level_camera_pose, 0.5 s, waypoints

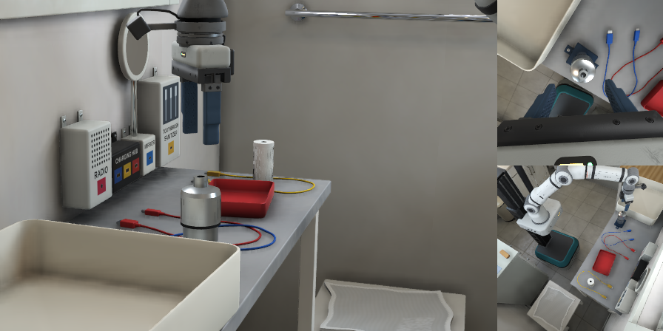R -64 214 1142, 1 100 1, -40 0 92, 75. Camera 429, 0 23 97, 100 -2 0
R484554536501600501460500592075

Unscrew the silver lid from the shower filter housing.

R484583537501600501460500592072
